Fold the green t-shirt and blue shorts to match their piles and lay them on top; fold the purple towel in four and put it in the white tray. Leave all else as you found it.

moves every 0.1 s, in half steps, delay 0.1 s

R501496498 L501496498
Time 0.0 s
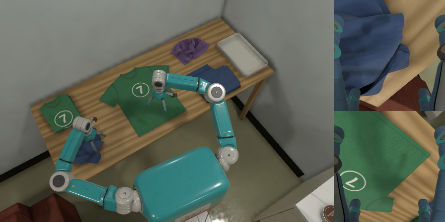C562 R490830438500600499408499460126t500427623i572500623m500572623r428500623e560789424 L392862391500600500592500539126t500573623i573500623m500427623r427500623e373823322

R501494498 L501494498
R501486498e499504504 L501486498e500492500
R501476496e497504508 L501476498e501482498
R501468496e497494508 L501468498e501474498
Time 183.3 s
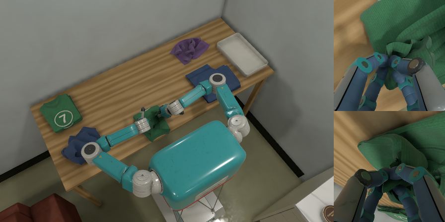C562 R492872439462587531427493432003t500495623i507500621m500511618r490500623e573824462 L463871420491587548575475561000t500507623i508500624m500493623r488500620e405824357

R510518480508502507500 L511522478511500504500
R510518483508502507500 L510520480510500503500
R509516485508500507500 L507516484508500502500
R508514486506500506500 L506514485506500501500
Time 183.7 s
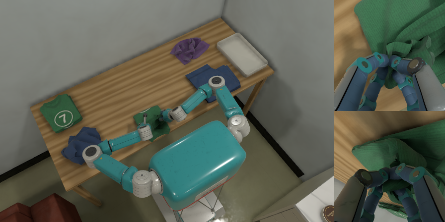C562 R494876436458583536427493432003t500495623i507500621m500511618r490500623e573829461 L465876416489583554576472559000t500507623i508500624m500493623r488500620e406829355

R506510490504500505500 L507510488506500501500
R505506491 L505506491
R504504493502500501500 L504506493502500501500
L503502495502500501500
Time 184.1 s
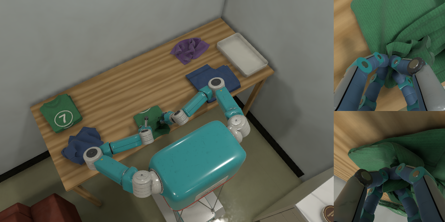C562 R495879434456581538428493431003t500495623i507500621m500511618r490500623e573832460 L466879414488581557576470558000t500507623i508500624m500493623r488500620e406832354

hold
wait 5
E500496
E500476
E500445
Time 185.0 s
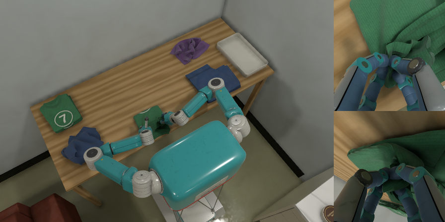C562 R495879433456581539428493431003t500495623i507500621m500511618r490500623e573832460 L466879414488581558576470558000t500507623i508500624m500493623r488500620e406833353

E500414
E500397
E500399
E500423
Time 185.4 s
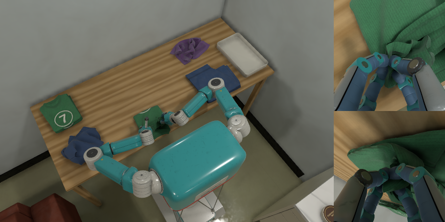C562 R495879433456581539428493431003t500495623i507500621m500511618r490500623e573832460 L466879414488581558576470558000t500507623i508500624m500493623r488500620e406833353

hold
hold
hold
hold
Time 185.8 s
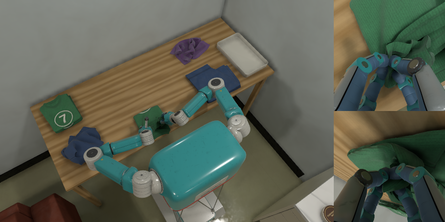C562 R495879433456581539428493431003t500495623i507500621m500511618r490500623e573832460 L466879414488581558576470558000t500507623i508500624m500493623r488500620e406833353

hold
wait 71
R500498500502500501500 L499496502
R498496503 L498496503502500501500
R498496508502500501500 L497496505
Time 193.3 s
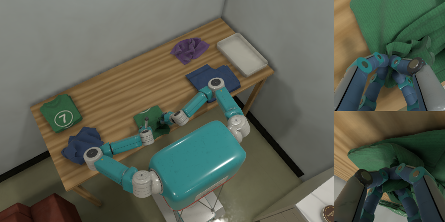C562 R495879434455581539428493431002t500495623i507500621m500511618r490500623e573832460 L466879414488581558576470558000t500507623i508500624m500493623r488500620e406833353

R497496510503500502500 L496496507503500502500
R494496510 L494496510
R493494512503500502500 L492496509503500502500
R495494513505500503500 L491496511505500503500
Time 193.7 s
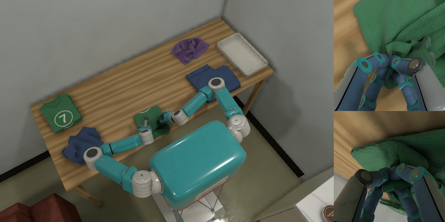C562 R494879436455580540428493431002t500495623i507500621m500511618r490500623e573832460 L465879416487580559576470557000t500507623i508500624m500493623r488500620e406833353

R495496513 L493496512
R493496512503502502500 L496494511503500502500
R493494512503502502500 L494494510505500503500
R495496513505500503500 L494496510
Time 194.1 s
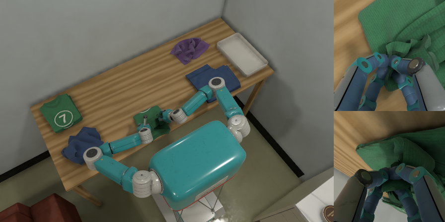C562 R493878439454578543427494432002t500495623i507500621m500511618r490500623e574831460 L463878419486578561577470557000t500507623i508500624m500493623r488500620e406832353

R495496513 L493496512503498502500
R496496511503500502500 L494494510503498502500
R494494510 L495496509503500502500
R496496507503500502500 L497496505
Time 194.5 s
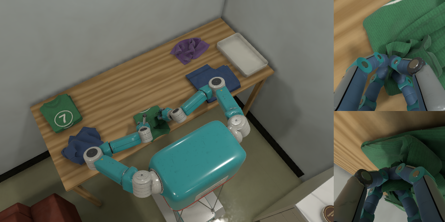C562 R491878442452576545427495431002t500495623i507500621m500511618r490500623e574831460 L462878421484576563577469556000t500507623i508500624m500493623r488500620e406832354

R498496503 L498496503502500501500
hold
hold
hold
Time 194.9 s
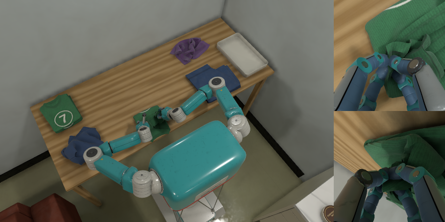C562 R490878443452575546427495431002t500495623i507500621m500511618r490500623e574831461 L461878422483575564577469556000t500507623i508500624m500493623r489500620e406832354

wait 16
R500494500 L500494500
R499490502 L499490502
R500484504498500499500 L498484503497500501500
R499480506497500498500 L497478505
R498474508 L497474510498500499500
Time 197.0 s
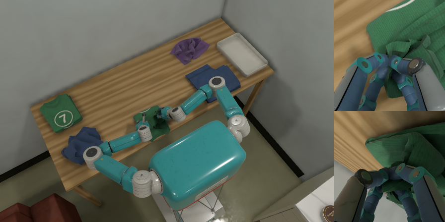C562 R490876443452575545427495431002t500495623i507500621m500511618r490500623e574830461 L461876423483575564577469556000t500507623i508500624m500493623r489500620e406831354

R496472507497500498500 L493472512497500498500
R494470510498500496500 L492468514494500499500
R494468515498500496500 L493464516494500499500e497466510
R493464516496500495500 L490462520495500497500e498468508
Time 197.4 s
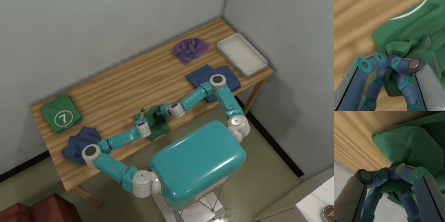C562 R489871446453577544427495432002t500495623i507500621m500511618r490500623e574826462 L459871425484577561577471557000t500507623i508500624m500493623r489500620e405827356

R492464518495500497500 L489464522495502497500e499472506
R490468520496500495500 L488466523494502499500e499474509
R491472523496500495500e498472503 L487468525496500500500e501476510
R490474524496500495500 L486472527496500500500e505476512
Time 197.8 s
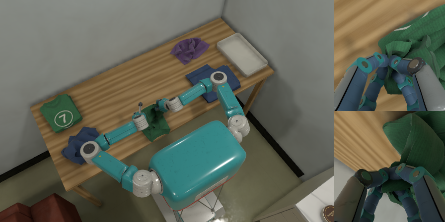C562 R487864450456580541427495432002t500495623i507500621m500511618r490500623e573820463 L457864430486580558576472558000t500507623i508500624m500493623r489500620e405820357

R487474525 L485472529496500500500e506480513
R486476527499500497500 L484474530e506484510
R486474531499500497500 L484474535498500499500
R484476530499500497500 L483476536498500499500
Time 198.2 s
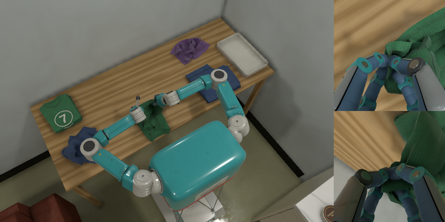C562 R485860456458582539427495432002t500495623i507500621m500511618r490500623e573815463 L454858437486582555576474559000t500507623i508500624m500493623r489500620e406816360

R485480533498500496500 L481480535496500500500
R484484535 L480482537
R482486534498500499500 L480484537497500501500
R483490532499502497500 L483490536
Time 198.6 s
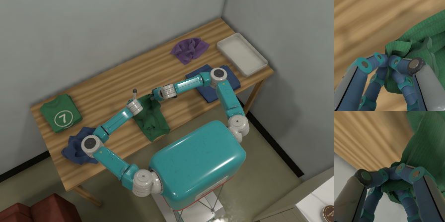C562 R481856463460583538427496432002t500495623i507500621m500511618r490500623e571812463 L449854445486583553576475560000t500507623i508500624m500493623r489500620e408813363

R483494532 L481494535
R485498533 L481496535
R484500535 L481498535500500500500
R484500535 L481500535
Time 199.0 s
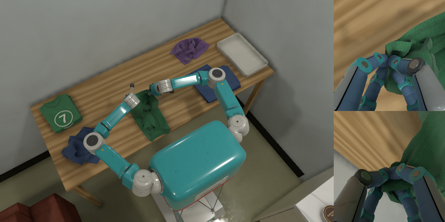C562 R477855471461584538426497433002t500495623i507500621m500511618r490500623e569812462 L445853454486584553576475560000t500507623i508500624m500493623r489500620e411812366

R484502535 L481502535
R485502533 L482504534
R487504530 L484504530
R487504525 L486504527
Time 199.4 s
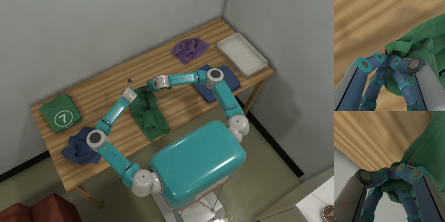C562 R474856478461584538426496433002t500495623i507500621m500511618r490500623e566812462 L441855462486584552576475560000t500507623i508500624m500493623r489500620e414813370

R489506522 L488504523
R492506518 L490506520
R494504515 L491504515
R496502511 L494502510
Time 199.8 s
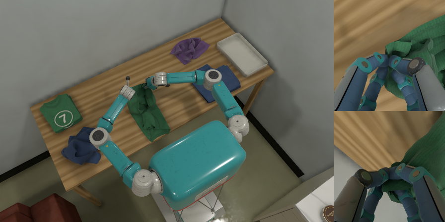C562 R471858484461584538426496433002t500495623i507500621m500511618r490500623e563813461 L438856467486584552576475560000t500507623i508500624m500493623r489500620e417813373

R498500508 L496500507
hold
R500498500
hold
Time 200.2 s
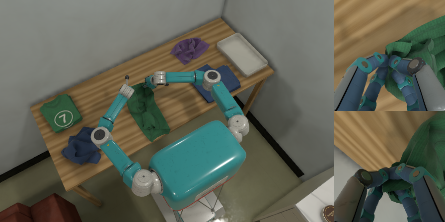C562 R470858486461584538426496433002t500495623i507500621m500511618r490500623e562814460 L437857469486584552576475560000t500507623i508500624m500493623r489500620e418814374

hold
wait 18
R503496495 L502496497
R504494493500498500500 L504494493
R506492490502498501500 L505494487502498501500
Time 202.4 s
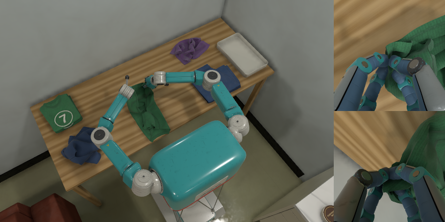C562 R470858486461584538426496433002t500495623i507500621m500511618r490500623e562814460 L438857469486584552576475560000t500507623i508500624m500493623r489500620e418814374

R506492485504498500500 L507492484503498499500
R508494482504498500500 L508492482504498500500
R510492480503498502500 L511492478504498500500
R512492477505498503500 L513492475504496500500
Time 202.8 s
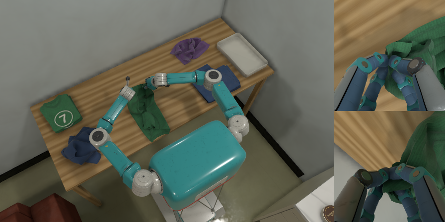C562 R471858483460583539427498431002t500495623i507500621m500511618r490500623e564814461 L439856466485583554575474561000t500507623i508500624m500493623r489500620e416814372

R514492473508496502500 L513492470507496500500
R515492471508496502500 L515494467507496500500
R515492467508496502500 L516494465507496500500
R518494466508496502500 L519492465509496501500
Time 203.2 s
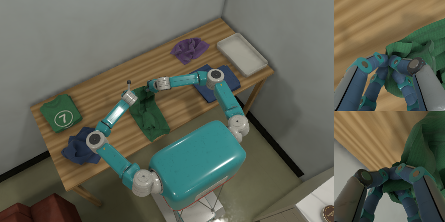C562 R474857478458580542429499429002t500495623i507500621m500511618r490500623e568814462 L441855460484580557573471561000t500507623i508500624m500493623r489500620e412814368

R518494466507496504500e516496505 L518494462509496501500
R515496467509496505500 L518496462507496500500
R516496465510496503500 L519498465507496500500
R518498466507494500500 L519498465507494497500
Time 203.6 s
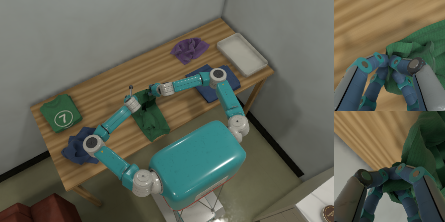C562 R477856471454576545431502427002t500495623i507500621m500511618r490500623e571813463 L445855453482577562571467562000t500507624i508500624m500493623r489500620e409815363

R518500466504494498500 L518500462503494495500
R516504465502494497500 L518502462501494494500
R516506465502494497500 L520506463501494494500
R518508466502494497500 L519510465501494494500
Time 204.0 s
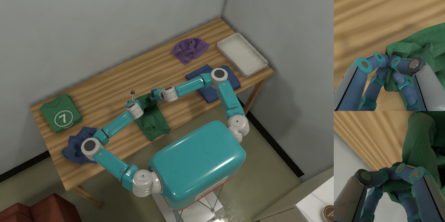C562 R480857464453575546434505425002t500495623i507500621m500511618r490500623e573814463 L449855445482575563568463564000t500507624i508500624m500493623r489500620e407817360

R518510466502492497500 L519510465501494494500
R516512465502492497500 L517512464501494494500
R515512467504494498500 L519514465501494494500
R516512470504494498500 L517514468501494494500
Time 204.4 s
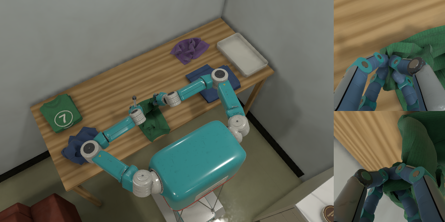C562 R484859457453576545438508422003t500495623i507500621m500511618r490500623e574815463 L453858438483576563563459566000t500507624i508500624m500493623r489500620e405821358

R515514471504492498500 L516514470501496494500
R515516471505494499500 L516516470502496497500
R514518473507496500500 L515518471505496499500
R513520475507496500500 L515522474507496500500
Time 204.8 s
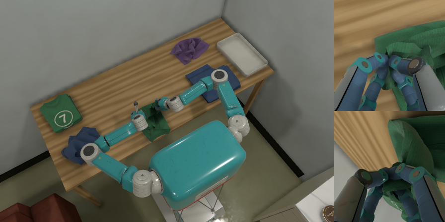C562 R487863450452575545442511419003t500495623i507500621m500511618r490500623e574817463 L456862431484575564559456568000t500507624i508500624m500493623r489500620e405825356

R513520475509496501500 L515524474507494500500
R512524477509498501500 L514526476507494500500
R512526477507498500500 L512528477504496500500
R510524480507498500500 L510526480504496500500r535500467
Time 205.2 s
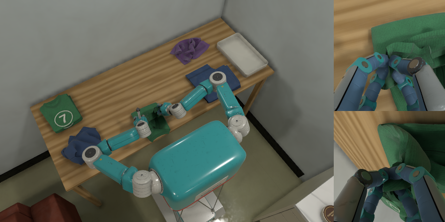C562 R490868445450572548444516419002t500495623i507500621m500511618r490500623e573821462 L459867426482572567556452567000t500507624i508500624m500493623r489500620e406831354

R508522482506496501500 L510526483504496500500e503522495
R509522485506496501500 L509524485504496500500e503518495
R507518488506498501500 L508520486504498500500
R505514491 L504516489504498500500
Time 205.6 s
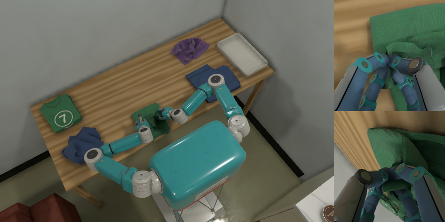C562 R491874442449570551446520418002t500495623i507500621m500511618r490500623e572826461 L461873422480570569554450567000t500507624i508500624m500493623r489500620e407836353

R505514491503498499500 L503514490503498499500
R504510493503498499500 L504510493
R503504495 L503508495
R502500497502500501500
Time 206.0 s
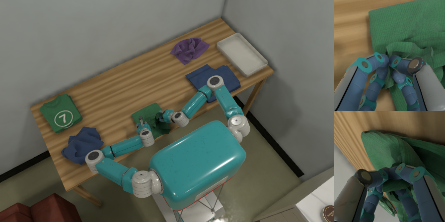C562 R492877440448568552447522418002t500495623i507500621m500511618r490500623e572828461 L462877420479568570553448567000t500507624i508500624m500493623r489500620e407839351

R501498498
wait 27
Rt500530473i466500465m500471476r539500460 Lt500468472i461500457m500539457r533500470
Rt500513487i481500484m500484490r523500480 Lt500485487i477500479m500523479r519500487
Rt500489498i507500499m500505502r497500496 L501496498t500509497i505500496m500494496r496500500
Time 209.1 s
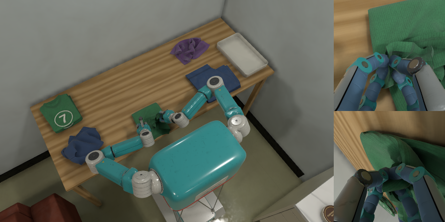C562 R492878440448568552446522418003t500495623i507500621m500511618r490500623e572829460 L462878420479569570553448567000t500507624i508500624m500493623r489500620e407839351

R502496497t500481500i519500502m500515505r484500500 L502496497t500519500i518500500m500480500r485500504
R502496497498500499500t500477502i522500503m500517506r482500502 Lt500521501i520500501m500478501r483500504
R502496497i518500503m500514504 L502496497m500481502r485500504
R501494498t500494500i507500501m500505501r494500501e496492502 Lt500504501i507500501m500493501r494500501
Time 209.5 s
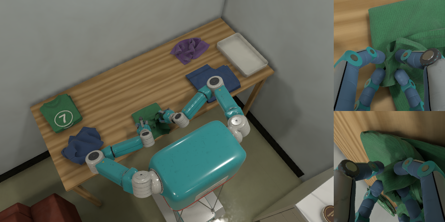C562 R493878440448568552446522418031t500478623i521500622m500522622r479500622e572829460 L462877420479569570553448567030t500523623i520500622m500479622r478500622e407839351

R502494497t500501500i501500500 L502494497t500499500i501500500r499500500
Rt500502500r501500500 L499494497498500499500m500502500
R504496498498500499500m500499500
R504496498i499500500 L501496498m500501500r501500500
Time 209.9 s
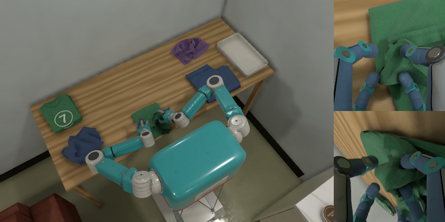C562 R493877439449568552447521418041t500473623i528500623m500527623r473500623e571827461 L462877419480569569553448567041t500527623i527500623m500472623r472500623e407839351

L502496497
R501496498
hold
hold
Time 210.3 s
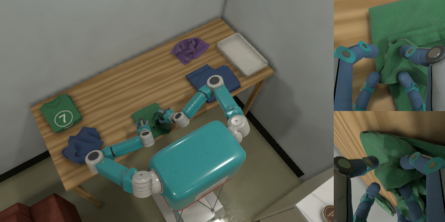C562 R493877439449569551447521418040t500473623i527500623m500527623r473500623e571827461 L462877419480569569553448567040t500527623i527500623m500473623r473500623e407839351

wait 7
R503490495497500498500t500497500i503500500m500503500r497500500 L503490495497502498500t500503500i503500500m500497500r497500500
R507482492492502498500 L503480490492504498500
R509470489486504496500 L503470488488506497500
R512464488480506495500 L503464488483508497500
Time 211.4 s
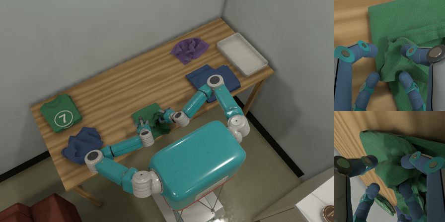C562 R494875438450571549446519418044t500471623i529500623m500528623r472500623e572826461 L462875418481571567553450568044t500529623i529500623m500471623r472500623e406837351

R511462493476508493500 L497460489479512497500
R508464498473508491500 L493462491476512497500e485446502
R504466505475508487500 L489466496474510496500
R502468513477508484500 L483468501473510495500
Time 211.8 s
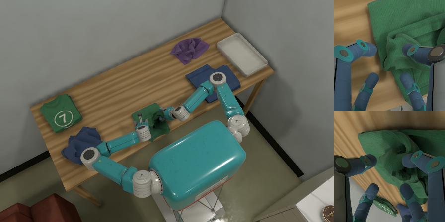C562 R496868437456581539443508418046t500470623i530500623m500530623r470500623e574821463 L462868416487581557558459571046t500530623i530500623m500470623r470500623e404828352

R500472519478508482500 L474470508474510494500
R499474525475508483500 L467472513474510494500
R497476533475506483500 L460476520471510494500
R494478538477506484500 L455480525473510495500
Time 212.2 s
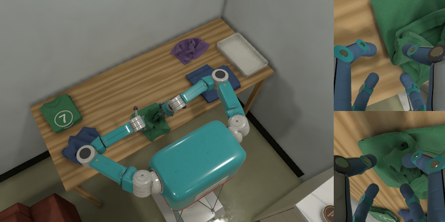C562 R496863441469591526438501421046t500470623i530500623m500530623r470500623e574816464 L456862417494591540562471573046t500530623i530500623m500470623r470500623e402819352

R493484540479506485500 L454484526475508495500
R491488539480506486500 L456486527480506495500
R493492531487504490500 L466492522484506495500
R496494523492504493500 L477494515489504498500
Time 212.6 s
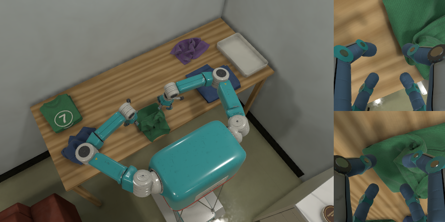C562 R495860449480597511435495424046t500470623i530500623m500530623r470500623e574813464 L447859423500597523566483574046t500530623i530500623m500470623r470500623e402814353

L490496506496502500500
hold
R501498498500500500500 L499498497
hold
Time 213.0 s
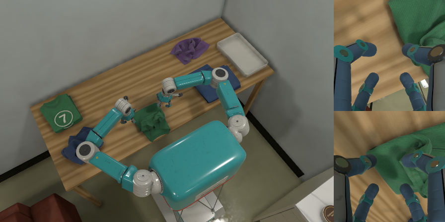C562 R494859452483598508433495426046t500470623i530500623m500530623r470500623e573813463 L444859425501598518567486573046t500530623i530500623m500470623r470500623e403814355

hold
hold
R501498498
R500500500
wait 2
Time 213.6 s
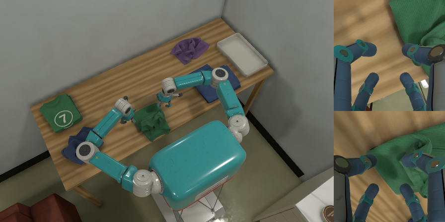C562 R494859452483598508433495426046t500470623i530500623m500530623r470500623e573813463 L443859425501598518567486573046t500530623i530500623m500470623r470500623e403814355

hold
R497500501501496498500 L501502505498496499500
R492506505499492497500 L503506514498492499500
R486512512499486497500 L506512522497486498500
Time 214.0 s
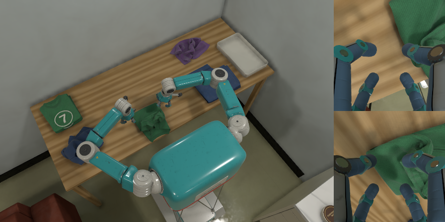C562 R493860453484598508435495424046t500470623i530500623m500530623r470500623e572813463 L444860426501598517565486574046t500530623i530500623m500470623r470500623e403814355

R480518518500482496500 L508516530495482497500
R474520520499478495500 L508520537495480497500
R474520520499476495500 L507522539495478497500
R474522520500476496500 L507522539493476496500
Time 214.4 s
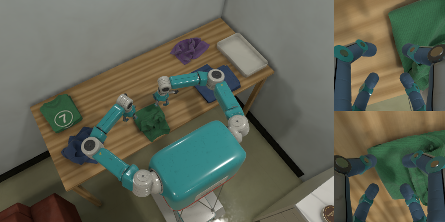C562 R489864457487599504446496416046t500470623i530500623m500530623r470500623e568814462 L445864433501599514555488583046t500530623i530500623m500470623r470500623e407816361

R473522521500476496500 L508522537493476496500
R473522521499478495500 L510522538495476497500
R473522521499478495500 L509522540495476497500
R474520520500478496500 L508522537495478497500
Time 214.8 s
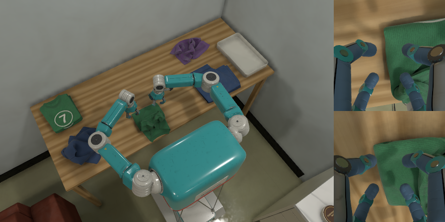C562 R483870461490600501461497408046t500470623i530500623m500530623r470500623e561816459 L447870441502600509538491592046t500530623i530500623m500470623r470500623e414818369

R478518517500480496500 L507518532495480497500
R484514511499484497500 L505512524497486498500
R489508507499488497500 L504508516498490499500
R495502504
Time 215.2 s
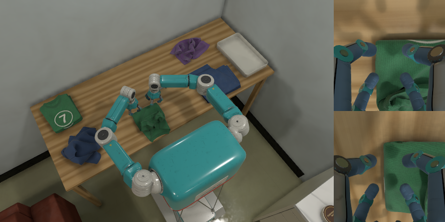C562 R479874465493600499474498403046t500470623i530500623m500530623r470500623e554818456 L448874448503600505526494596046t500530623i530500623m500470623r470500623e421820376

L502498501
hold
hold
R501500498 L501500498
R499504497 L501504498
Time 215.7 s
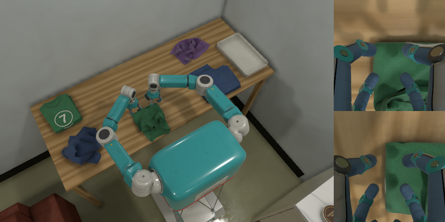C562 R478874466494600499475498403046t500470623i530500623m500530623r470500623e552818455 L448874449503600505525494597046t500530623i530500623m500470623r470500623e422820377

R499510497 L503510499
R499514497 L503514499498500499500
R500518496501502498500 L503518499
R500520496499502497500 L503520499497502501500
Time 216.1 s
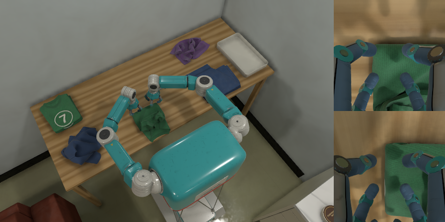C562 R478877465494600499475498403046t500470623i530500623m500530623r470500623e552819455 L448877449504600505524494597046t500530623i530500623m500470623r470500623e423822377

R500520496 L503520499
R500522496 L503520499
R499522497501502498500 L503520499499502502500
R499520497 L503520499
